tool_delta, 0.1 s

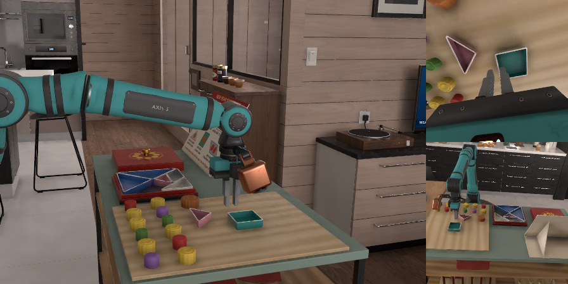R 54 436 1182, 0 100 1, 95 0 32, 14. Camera 512, 0 23 97, 100 -1 0

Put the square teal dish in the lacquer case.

R492503508500500502500
